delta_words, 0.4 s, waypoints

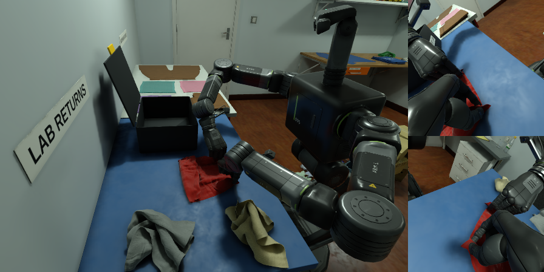R 93 558 709, 9 99 6, 45 1 -89, 0, tips 16 41 122, 17 56 124, 7 45 63, -10 43 56, -22 42 51. L 141 557 581, 11 99 1, 17 -1 -99, 0, tips 16 -40 123, 16 -55 124, 7 -45 62, -10 -43 56, -22 -42 51. Base. Camera 577, 3 53 84, 100 -5 0

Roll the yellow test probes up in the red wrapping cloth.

R right 2 up 15 tipaway 1t501511496i502489496m500500501r499500500l500500500 L left 1 up 15 near 1 cw 1t501487495i502512495m500500501r500500501l500500500 B499500500
